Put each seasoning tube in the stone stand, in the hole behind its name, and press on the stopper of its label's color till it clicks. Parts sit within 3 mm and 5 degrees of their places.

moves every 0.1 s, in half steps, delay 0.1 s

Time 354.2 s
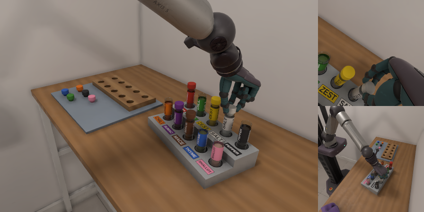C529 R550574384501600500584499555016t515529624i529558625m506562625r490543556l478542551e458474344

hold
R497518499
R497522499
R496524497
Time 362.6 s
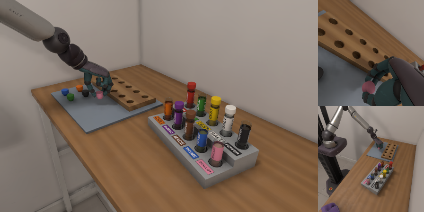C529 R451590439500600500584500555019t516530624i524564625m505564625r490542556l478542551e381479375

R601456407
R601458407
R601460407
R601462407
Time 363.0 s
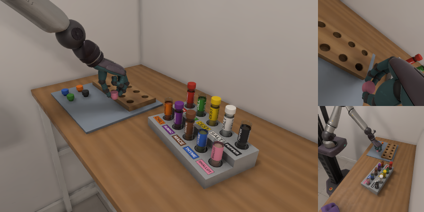C529 R468583423500600500583500555019t516530624i524564625m505564625r490542556l478542551e399468366

R601462407
R602462406
R602462406
R602464406
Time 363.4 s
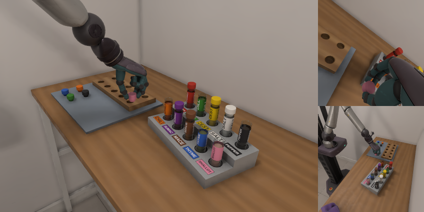C529 R483578410500600500583500555019t516530624i524564625m505564625r490542556l478542551e411462357

R602466406
R604468405
R604470405
R606472404
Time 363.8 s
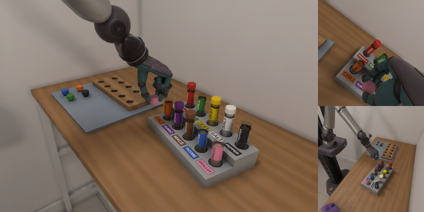C529 R502571393500600500583500555019t516530624i524564625m505564625r490542556l478542551e429458340

R605474403e562502436
R605478403
R605486403t501526490r500501500
R604498405
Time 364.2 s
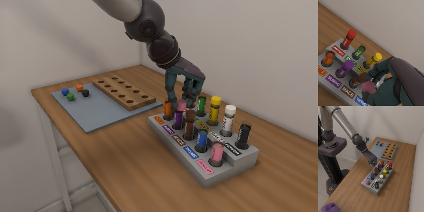C529 R520567377500600500583500555019t516530624i524564625m505564625r490542556l478542551e439459330

R599512408
R578530425
R554542447
R526536473
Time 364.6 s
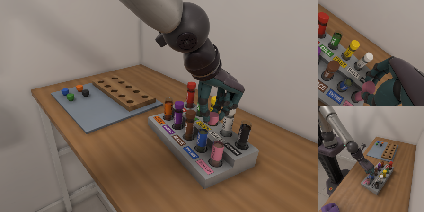C529 R536570363500600500583500555019t515530624i524564625m505565625r490543556l478542551e451463322

hold
hold
hold
hold
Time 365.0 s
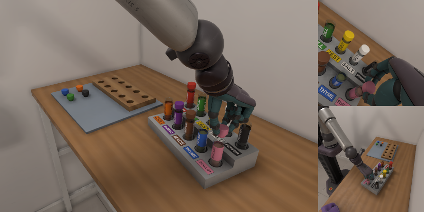C529 R538574360500600500583500555019t515530624i524564625m505565625r490543556l478542551e453465321

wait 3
R498500501
hold
hold
R497498499
hold
Ri497486495
R496506497
R495514498
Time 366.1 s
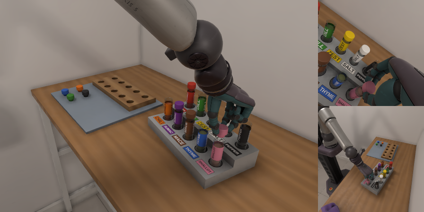C529 R538574361500600500583500555019t515530624i523564625m505565625r490543556l478542551e453465321

R495520498
R497518499
R497518499
R497518499
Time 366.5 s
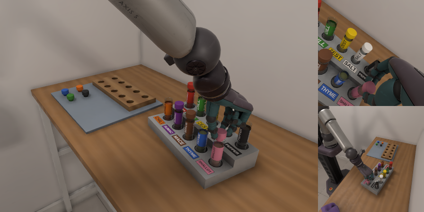C529 R537577361500600500583500555019t515530624i523564625m505565625r490543556l478542551e455466320

R497514499
hold
hold
hold
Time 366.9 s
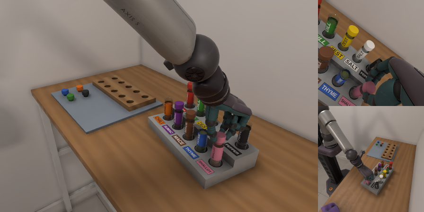C529 R537579361500600500583500555019t515530624i523564625m505565625r490543556l478542551e456467320

R499502498t503530487i498484494m501485493
R499504498t504535484i498481493m500482492
R499508498
R497512499t504535484
R497518499
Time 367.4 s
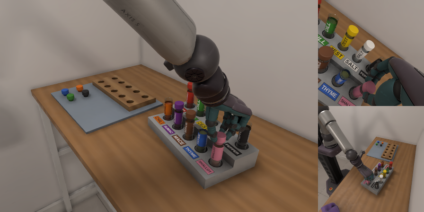C529 R538579361500600500583500555018t515531624i524563625m505565625r490543556l478542551e457467319

R497522499
R496526497
R496528497t505536483i497482493m500482492
hold
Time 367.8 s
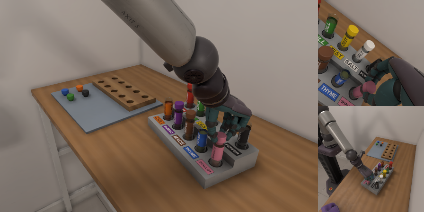C529 R538580361501600500584499555018t515531624i524563625m505565625r490543556l478542551e457468319

hold
hold
R496510500t502519494i499491498m500491497
R497498499t500501500i500500501m500500501
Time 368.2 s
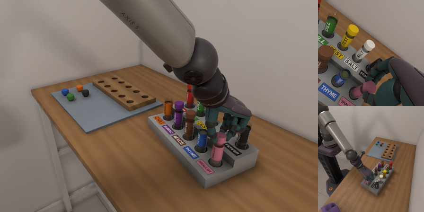C529 R538580361501600500584499555018t515530624i524563625m505564624r490543556l478542551e457468319

R497494499t500498500i500502500m500502500
Rt500496500i500504500m500504500
Rt500489500i500511500m500510500r500499502l500499501
Rt500487500i500513500m501512500r500497503l501497503
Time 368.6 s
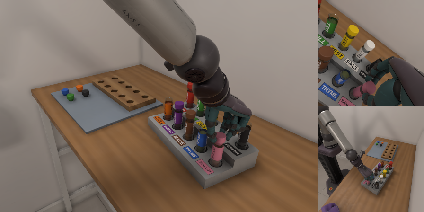C529 R538580361500600500583500555026t515527624i524567625m505568625r490543556l478542551e457467320

Rt500491500i499508500m501507500r500498506l500499504
Rt500497500m501502500r500499504l500499503
R495484503i500499500l500501504
R490460507r500500502l501499504
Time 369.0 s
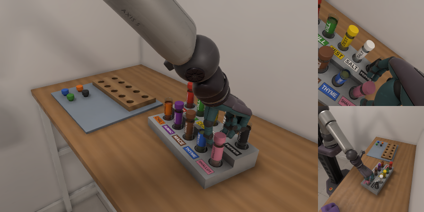C529 R537579361500600500583500555046t514516624i523577625m506577625r490540561l478540555e456467320

R469446523r500500502l501499504
R435448548r500500502
R405466569r500500502
R387482581r500500502
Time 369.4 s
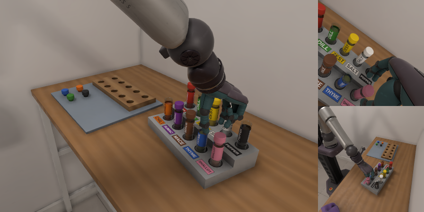C529 R531572366500600500583500555045t514517624i524576625m506577625r490540564l479539559e446461325

R382494586r500500502
R382502586
R382506586
R381510584
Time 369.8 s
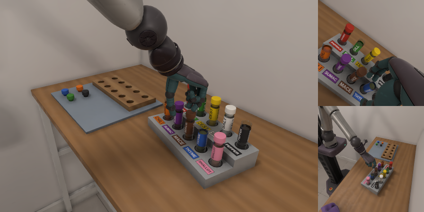C529 R512571380500600500584500555045t514517624i524576625m506577625r490540566l479539559e433457334

R383512583
R385514582e418502563
R386514584e415508562
R384516585
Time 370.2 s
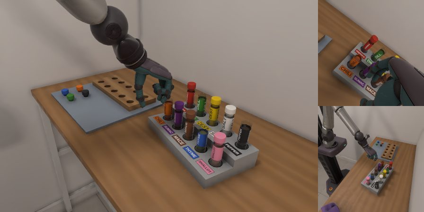C529 R493573395500600500584500555045t514517624i524576625m506577625r490540566l479539559e419457345

R382518586
R381518584
R381520584
R382520586
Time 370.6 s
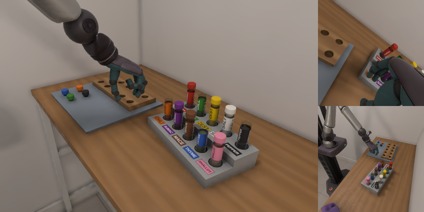C529 R473576409500600500584500555045t514517624i524576625m506577625r490540566l479539559e401461356

R381520584
R383520583
R383522583
R383524583
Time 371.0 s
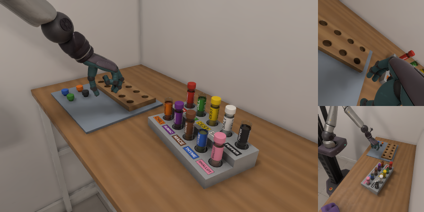C529 R454580424500600500584500555045t514517624i524576625m506577625r490540566l479539559e382469363

R383526583
R385528582
R385532582
R387536581
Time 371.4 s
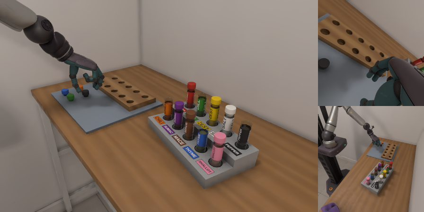C529 R434585439500600500584500555045t514517624i524576625m506577625r490540566l479539559e366480367

R397542574
R416544559
R442540539
R470526520
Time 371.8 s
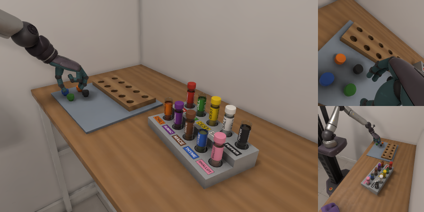C529 R419591450501600499584500555045t515517624i524576625m506577625r490540566l479539559e359490370

hold
hold
hold
R499498498
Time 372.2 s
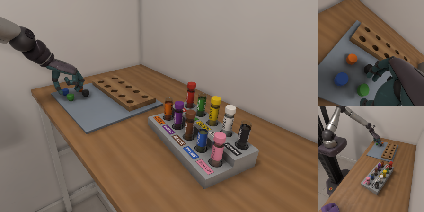C529 R415594453500600500584500555045t514517624i524576625m506577625r490540566l479539559e357493371

hold
R501504497t501505500i500495500m500495500
R504518498
R504528498i500495500m500495500
R502532499t500504500i500495500m500495500
R499524498i500495500m500495500
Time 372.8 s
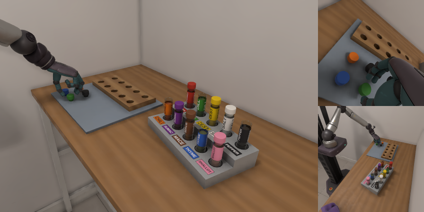C529 R415598453500600500584500555034t515522624i524570625m506571625r490540566l479539559e356495373

R501516497t500503500i500495500m500495500
R501506497t500503500i500495500m500495500
Rt500504500i500495500m500495500
Rt500504500i500495500m500495500
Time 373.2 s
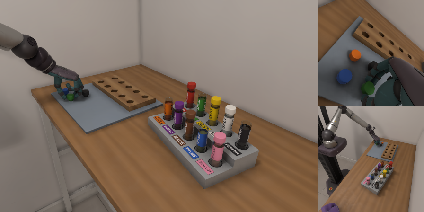C529 R415600453500600500583500555024t515525624i524564626m506564625r490540566l479539559e356497374

Rt500499500m500495500
Rt500509498i499496498m500496498r500500499l500500499
Rt501520494i498492497m500492496r500500497l500500498
Rt503530489i498488495m500489494l501500497
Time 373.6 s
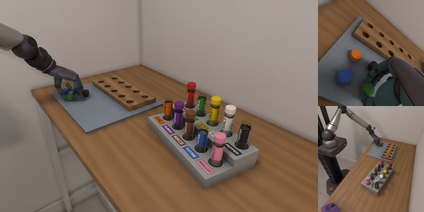C529 R415600453500600500584500555021t515526624i524562625m506562625r490540565l479539559e356497374

Rt503528490r500500497
Ri498486495m499487494r500500497l501501497
hold
Rr500500497l500500498
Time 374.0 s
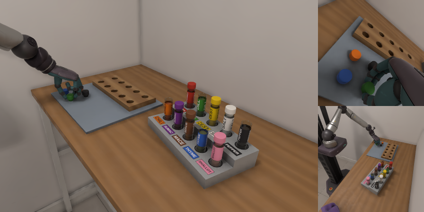C529 R415600453500600500583500555019t515528624i525562625m506562625r490540561l479539555e356497374

Rr500501497l500500498
hold
R501498497
Rr500501498l500501498
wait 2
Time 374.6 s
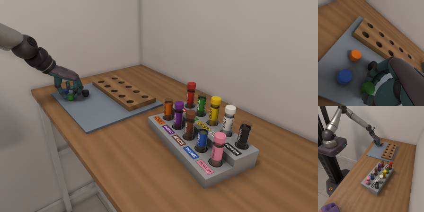C529 R416600453500600500584500555019t515528624i525562625m506562625r490541557l479540552e356497374

R511476494r499501499l500501499
R522452491
R551430480
R576424469
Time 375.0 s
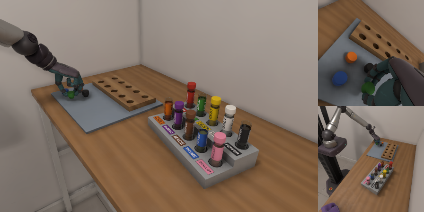C529 R419594452500600500583500555019t515528624i525562625m506562625r490542556l478541551e359492372

R600428462
R612434460
R618442459
R621448455
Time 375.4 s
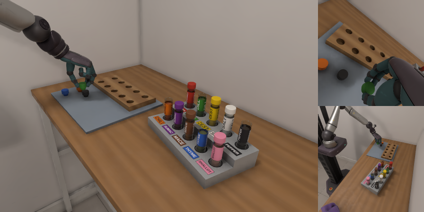C529 R436583446500600500583500555019t515528624i525562625m506562625r490542556l478541551e371480370

R623454454
R623456454
R623460454
R623462454
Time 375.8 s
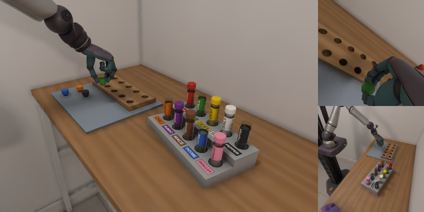C529 R457575438500600500583500555019t515528624i525562625m506562625r490542556l478541551e387472368

R624464453
R627464454
R626466452
R626468452
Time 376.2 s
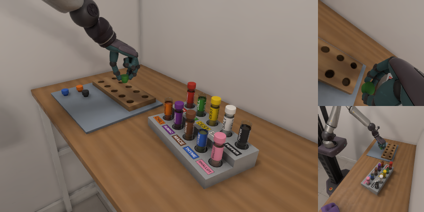C529 R478570431500600500583500555019t515528624i525562625m506562625r490542556l478541551e403467365

R624468453
R626470452
R627472454
R628476451e587506482
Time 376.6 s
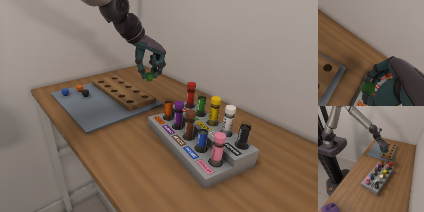C529 R500565423500600499583500555019t515528624i525562625m506562625r490542556l478541551e419465361

R628480451e587512484
R628484451
R626494452
R623504454
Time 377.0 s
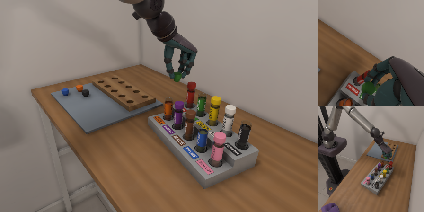C529 R519563417500600499583500555019t515528624i525561625m506562625r490542556l478541551e430466359

R600522462
R571534472
R536530483
hold
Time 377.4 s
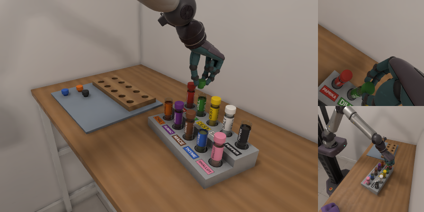C529 R535567410500600499583501555019t515528624i525562625m506562625r490542556l478541551e446472357

R503504496
hold
hold
hold
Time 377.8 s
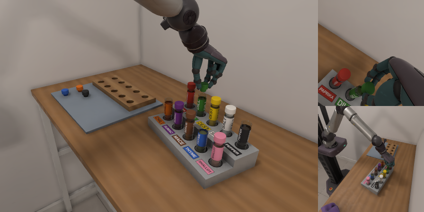C529 R536568410500600500583500555019t515528624i525561625m506562625r490542556l478541551e446473357

R499506498
R500514500
R500518500
R500518500
R499516498
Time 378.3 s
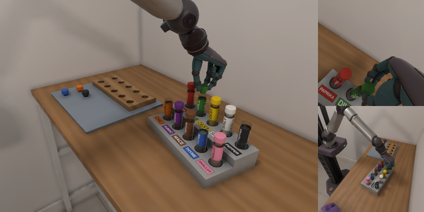C529 R536570411500600500583500555019t515528624i525562625m506562625r490542556l478541551e447474358

R498518496
hold
hold
R499502498
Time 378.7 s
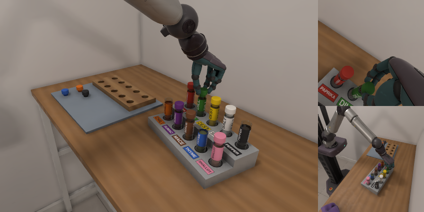C529 R536573411500600500583500555019t515528624i525562625m506562625r490542556l478541551e448474358

R499500498
hold
hold
R499502498t504534486i496482493m500483491r500501500
R499504498t505536485i496481493m500482491
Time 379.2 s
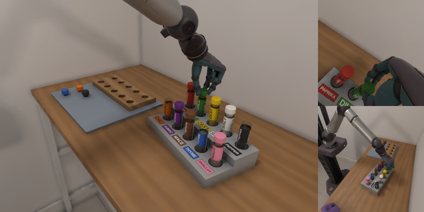C529 R536573411500600500583500555019t515528624i524561625m506562625r490542556l478541551e448475358

R499508498
R498514496t504537484m498482491
R498518496
R498524496
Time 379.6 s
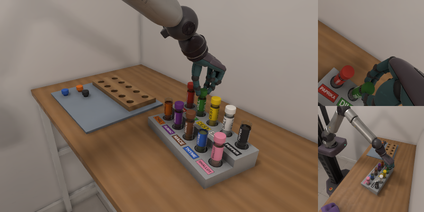C529 R536573411501600500584499555019t516528624i524561625m508562625r490543556l478541551e449475358

R498526496
R498528496
hold
hold
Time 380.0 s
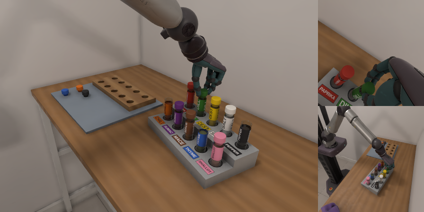C529 R536574411501600501584499555019t515528624i524561625m508562624r490543556l478541551e449475358

hold
R496510497t502520494i498491497m499491497
R496498497t500501500i500499500m500499500
R496494497t500498500i500502500m500502500
Rt500496500i500504500m500504500
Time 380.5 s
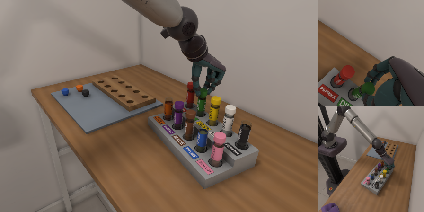C529 R536574411500600500584500555022t515525624i525562625m508563625r490543556l478541551e448475358

Rt500491500i500512500m500511500r500499502l500499501
Rt500489500i500516500m499514500r500500504l501497503
Rt500494500i499511500m499510500r500499504l501498505
Rt500499500i499504500m499504500
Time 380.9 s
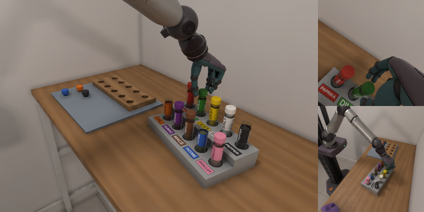C529 R536573411500600500583500555044t515516624i525575625m507575625r490543559l478539553e448475358

Rr500497504
R499484498r500498505l500500502
R497460499r500498503
R476442510r500500502l500500502
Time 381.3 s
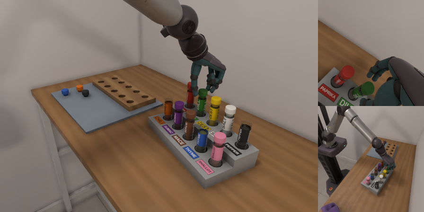C529 R536571411500600500584500555045t515517624i524577625m506577625r490540565l478539557e447474357

R438442528r500500501
R402458546l501500502
R380480556
R374500557
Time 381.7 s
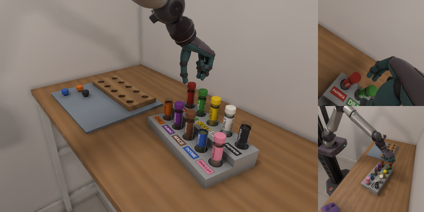C529 R523563417500600500583500555045t515517624i524577625m506577625r490540566l479539559e435469359

R374512557
R374518557
R374524557
R374528557e408512539
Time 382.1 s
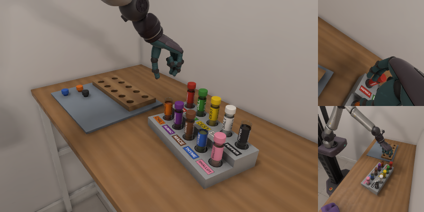C529 R502566427500600500584500555045t515517624i524577625m506577625r490540566l479539559e421467364

R374530557e406518540
R376532556e405522538
R376532556e406526535
R375534554e405532534
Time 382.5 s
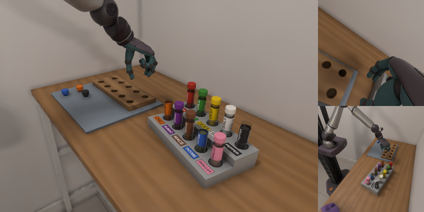C529 R481572437500600500584500555045t515517624i524577625m506577625r490540566l479539559e405470370

R376534556e403538530
R376536556e404544527
R377538555e406548524
R377540555e410552522
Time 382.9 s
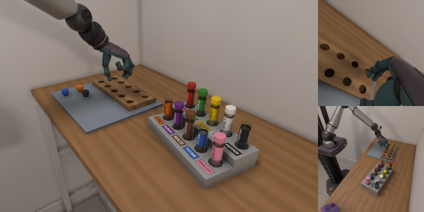C529 R462577446500600500584500555045t515517624i524577625m506577625r490540566l479539559e392475374

R377542555e411556519
R379544554e414562517
R381550553
R393552546
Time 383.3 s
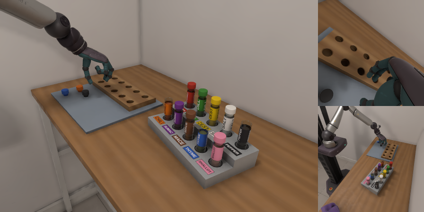C529 R439586457500600500584500555045t515517624i524577625m506577625r490540566l479539559e374487378

R417554536
R446544521
R472528510
hold
